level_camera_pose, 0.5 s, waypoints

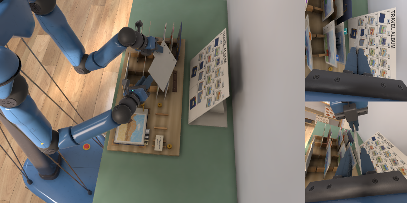R -22 1103 874, 43 15 89, 80 -53 -29, 24. L 34 1093 1039, 60 72 36, 80 -53 -29, 6. Base. Camera 1399, 0 82 57, 100 0 0
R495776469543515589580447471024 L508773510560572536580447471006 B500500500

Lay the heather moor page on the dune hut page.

R499777477543515589580447471000 L509773510560572536580447471000
